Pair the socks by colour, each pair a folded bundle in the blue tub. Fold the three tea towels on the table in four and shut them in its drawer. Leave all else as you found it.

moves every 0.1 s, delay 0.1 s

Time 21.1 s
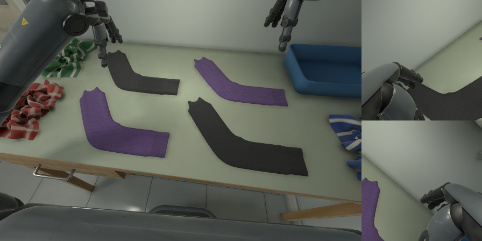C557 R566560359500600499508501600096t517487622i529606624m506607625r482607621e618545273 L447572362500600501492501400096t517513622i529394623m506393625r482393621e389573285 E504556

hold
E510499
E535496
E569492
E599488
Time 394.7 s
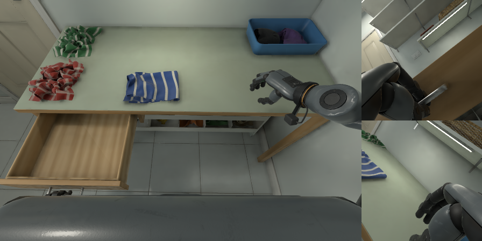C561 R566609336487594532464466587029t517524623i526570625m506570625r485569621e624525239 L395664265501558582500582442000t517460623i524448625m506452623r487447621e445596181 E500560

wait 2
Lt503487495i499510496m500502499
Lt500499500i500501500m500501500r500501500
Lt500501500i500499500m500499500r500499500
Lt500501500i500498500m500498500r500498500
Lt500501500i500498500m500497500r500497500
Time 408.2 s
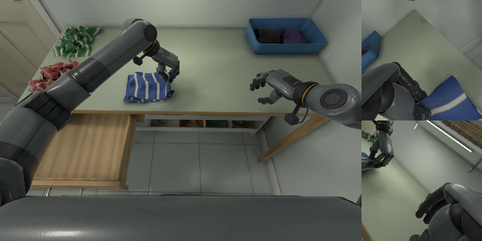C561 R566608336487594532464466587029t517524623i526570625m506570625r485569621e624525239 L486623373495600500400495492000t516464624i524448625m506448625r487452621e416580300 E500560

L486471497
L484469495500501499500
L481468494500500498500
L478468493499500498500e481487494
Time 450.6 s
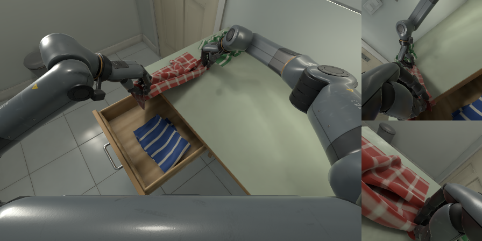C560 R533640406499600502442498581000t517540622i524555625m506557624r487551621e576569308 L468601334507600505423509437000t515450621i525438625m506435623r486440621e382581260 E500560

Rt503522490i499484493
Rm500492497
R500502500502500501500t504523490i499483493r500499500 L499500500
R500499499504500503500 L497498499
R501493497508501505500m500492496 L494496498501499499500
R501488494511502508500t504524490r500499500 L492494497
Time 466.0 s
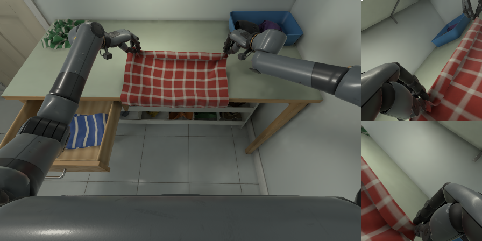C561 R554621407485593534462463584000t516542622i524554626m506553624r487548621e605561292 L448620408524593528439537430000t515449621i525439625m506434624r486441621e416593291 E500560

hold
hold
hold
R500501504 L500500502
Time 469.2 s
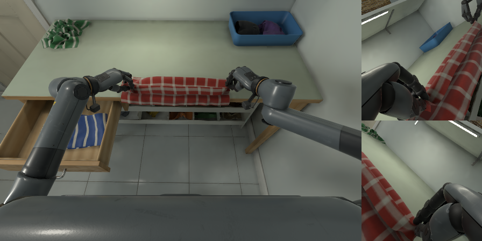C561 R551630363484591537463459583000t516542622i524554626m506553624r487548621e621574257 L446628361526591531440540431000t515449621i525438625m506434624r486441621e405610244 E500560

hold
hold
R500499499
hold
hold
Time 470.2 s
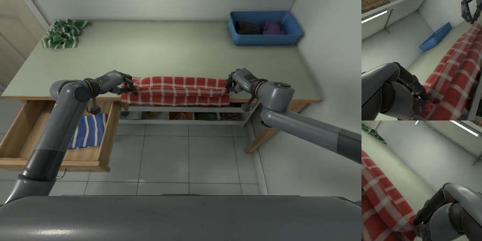C561 R551631362483591538463459583000t516542622i524554626m506553624r487548621e620576254 L446630359527591531441541431000t515449621i525438625m506434624r486441621e405610242 E500560

R500511489502500501500 L499510491501500499500
R501511490 L500510492501500499500
R500508492501500500500 L500508493501500499500
R500504495501500500500 L500505496
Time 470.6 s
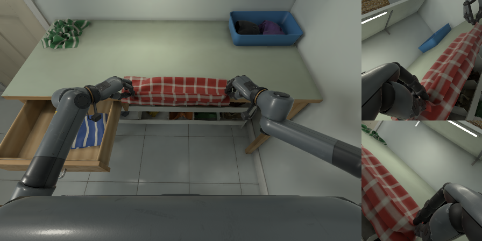C561 R551636358482590540463457582000t516542622i524554626m506553624r487548621e619581249 L445635356528590533441543432000t515449621i525438625m506434624r486441621e406611237 E500560

hold
hold
hold
hold
Rt504520491i499483493m500495497r500502500 Lt505485492i499514495m500505498r500499500
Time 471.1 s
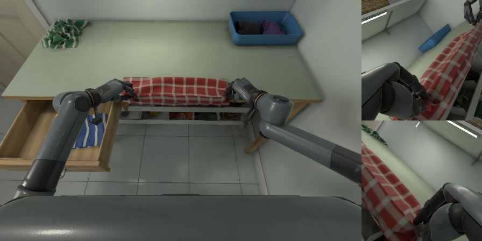C561 R551636357482590540463456582000t516542622i524554626m506553624r487548621e619582248 L445635355528590533441544432000t515449621i525438625m506434624r486441621e406611237 E500560

Rt502505497i500496497m500504499r499510501 Lt503502499i500505498m500502500r500495500
Rt501489501i501510499m500511500r499514500 Lt502520502i500496499m500499500r499492500
Rt501484501i501513500m500511500r499515500 Lt502522503i501493500m500498501r499492500
Rt501481502i501514499m500513501r499509499 Lt502525502i501491501m500497501
Rt500490501i501507500m500507501r499508500 Lt500512501i500496501
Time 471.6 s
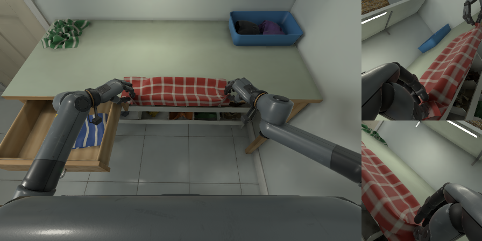C561 R551636357482590540463456582021t517528623i525566625m506565624r486564621e619582248 L445635355528590533441543432021t517470623i525433624m506433625r486432621e406611237 E500560

Rt500497500 Lm500499500
Lt500499500
Rt500501500r500501500 Lt500499500
hold
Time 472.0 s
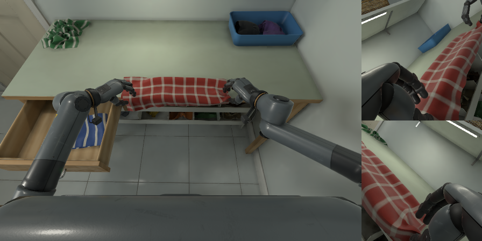C561 R551636357482590540463456582027t517525623i525569625m506569625r486568621e619582248 L445635355528590533441543432027t517475624i525432625m506432625r486432621e406611237 E500560

hold
hold
hold
hold
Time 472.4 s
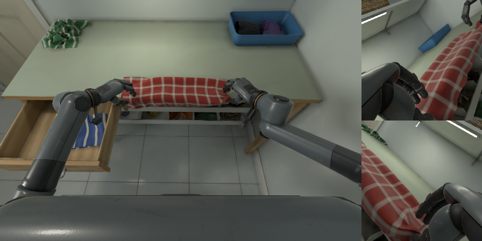C561 R551636357482590540463456582027t517525624i525569625m506569625r486568621e619582248 L445635355528590533441543432026t517475624i525432625m506432625r486432621e406611237 E500560

hold
hold
hold
R502499497 L499500497
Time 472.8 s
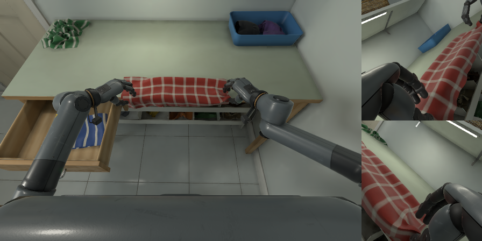C561 R551636357482590540463456582027t517525624i525569625m506569625r486568621e619582248 L445635355528590533441543432026t517475624i525432625m506432625r486432621e406611237 E500560

R505497494 L497499494
R508494489501500501500 L494496490
R510492485502500501500 L492493487
R509493483502500501500 L492491488
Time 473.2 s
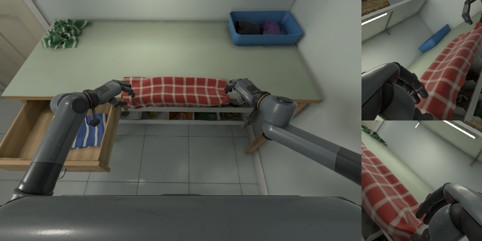C561 R555634353482589541464455581027t517525624i525569625m506569625r486568621e620581242 L443634351528590533441543432026t517475624i525432625m506432625r486432621e404609233 E500560

R505495483503500501500 L491487492500501500500
R500499482506502502500 L491484497498504502500
R498501481509505504500 L491481500496507504500
R495502480511507505500 L491476502495508505500
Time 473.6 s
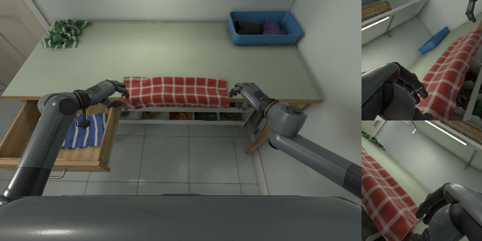C561 R555633345480585549468447578027t517525624i525569625m506569625r485569621e615589227 L439627349527592529436540434026t517475624i525432625m506432625r486432621e399606234 E500560

R493503480512507504500 L490472502494508506500
R490504480511507504500 L491468503494508506500
R488504481510507504500 L491466504495508505500
R489504486508506503500 L493473503496506504500
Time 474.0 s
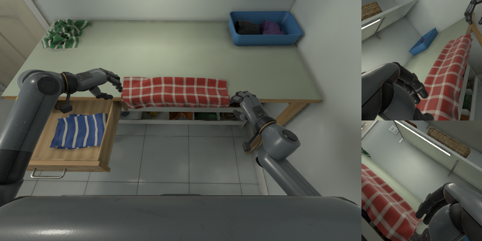C561 R552633338481575563478434572027t517525624i525569625m506569625r485569621e586606205 L436615350522595520427530439026t517475624i525432625m506432625r486432621e391598245 E500560

R492503491505504501500 L495482502498504502500
L499491502499502501500
R499500500501500501500
L501500500
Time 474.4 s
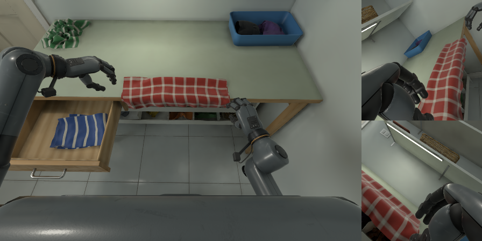C561 R550634334483571568482430569027t517525624i525569625m506569625r485569621e573609200 L434609351520597516423526442026t517475624i525432625m506432625r485432621e389596248 E500560

R500500500
hold
hold
hold
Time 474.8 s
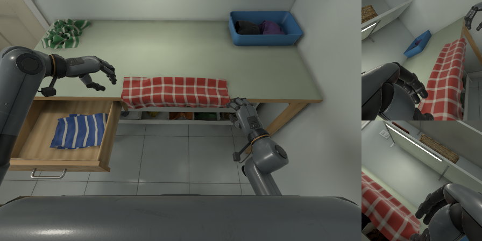C561 R549634335483571569483429569027t517525624i525569625m506569625r485569621e573609200 L434609351520597516423526442026t517475624i525432625m506432625r486432621e389596248 E500560

hold
Re504498500
Le503503501
hold
hold
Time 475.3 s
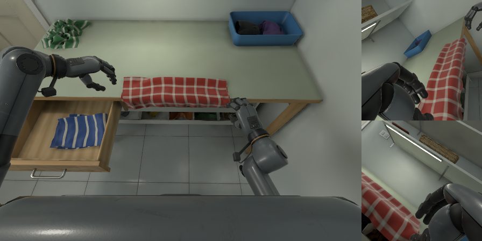C561 R549634335482571569483429568027t517525624i525569625m506569625r485569621e574609200 L434609351520597516423526442026t517475624i525432625m506432625r485432621e390597248 E500560

hold
R500501499e498500497
Re495499496
Re493500496
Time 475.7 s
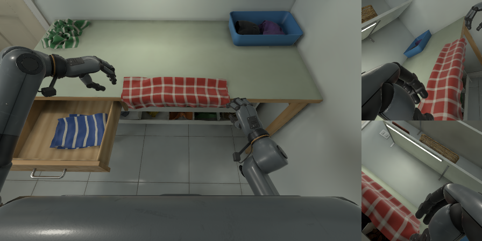C561 R549634334483571569483429568027t517525624i525569625m506569625r485569621e573609200 L434609351520597516423526442026t517475624i525432625m506432625r485432621e390597248 E500560

Re489501496
Re484501495
Re478502494
R499499500e470505493
Re460505493
Re458505493
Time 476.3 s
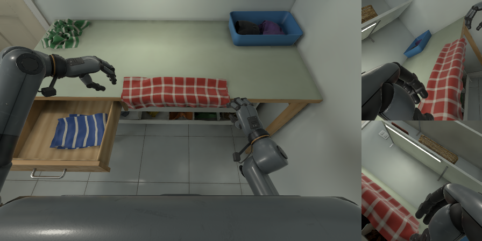C561 R550632335483569571484428567027t517525624i525569625m506569625r485569621e567610199 L434609351520597516423526442026t517475624i525432625m506432625r485432621e390597248 E500560

Re457504495
R499500501501499500500t500497500i500503500m500503500r500503500e452504495 L501500500t500503500i500497500m500497500r500497500
R495502498503499500500t500491500i501508500m500509500r499509500e456501491 L505499500499502501500t500509500i501491500m500491500r499491500
R487506493504500501500t500487500i501513500m500513500r499511500e499494484 L509499499499504501500t500514500i501486500m500486500r499489500
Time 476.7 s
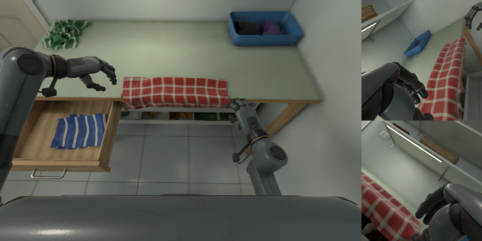C561 R548635334483570570483428568029t517524624i526570625m506570625r485570621e554611200 L434609351520597516423525442029t517476624i526430625m506430625r485430621e390596249 E500560

R477508487509501502500t500489500r499510500e547487480 L519497498498508503500t500517500i502483500m500485500r499487500
R469514481512503504500e563484486 L528495496498511504500t500516500i501485500m500485500r499486500
R448527472513502505500e576482497 L529495497498511505500t500510500r499488500
R422540462514502505500e576484508 L527496497497511505500
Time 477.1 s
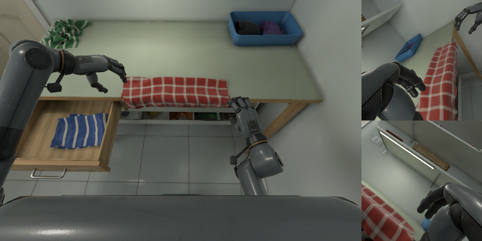C561 R550631333484558580486419556053t517512624i527582625m506582625r484581621e564609196 L443607349517598511415520452067t517495624i527411625m506412625r484413621e390594256 E500560

R411548454515505505500e564491518 L525496497497512504500
R418554449513510505500 L525496496498512504500
R436554452510513503500 L525496496499511503500
R458531470511507500500 L524496496499511503500
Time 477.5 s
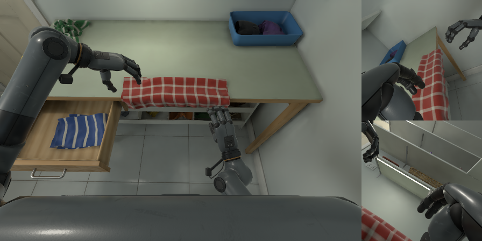C561 R521643319484537591494407537054t517511624i527582625m506582625r484582621e578610204 L455606348511599505407512467072t517498624i528409625m506409625r483409621e392592265 E500560

R459514482514502501500 L523497497499511503500
R459514482514502502500 L521497497499511502500
R458514483514502502500e468516527 L521497497499511502500
R461513484513502502500e468514530 L519497497500510503500
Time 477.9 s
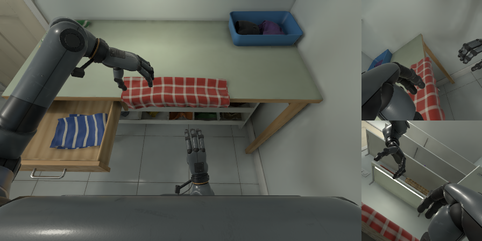C561 R504649311489516598498401516054t517511624i527582625m506582625r484582621e565617214 L464605346508600501402508483072t517498624i528409625m506409625r483408621e395591274 E500560

R471510488509502501500e473509523 L514498498500508502500
R482506494505501501500 L508498498500505501500
R492502498 L504499499
R498500499501499500500
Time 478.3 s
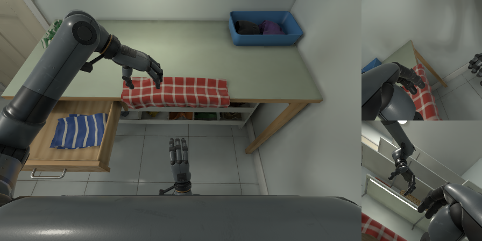C561 R493652307491504600500400504054t517511624i527582625m506582625r484582621e557619221 L470604345505600501400505493072t517498624i528409625m506409625r483408621e397590278 E500560

hold
R500500500500500500500
B502500500
B511500500
